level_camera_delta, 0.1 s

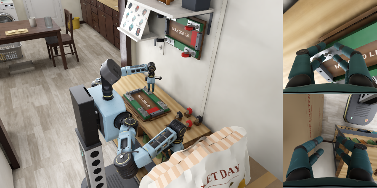R 184 967 797, 1 100 0, -63 0 77, 33, tips 19 -25 131, 19 25 131, -19 25 131, -19 -25 131. L 89 1053 1606, 0 100 0, 1 0 -100, 19, tips 18 17 131, 19 -18 131, -19 -18 131, -19 18 131. Base. Camera 1129, 0 57 82, 100 -1 0

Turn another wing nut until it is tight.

R500500500t500499500i500500500m500500500r500500500 L500500496500525500501t500500500i500500500m500500500r500500500 B500500500
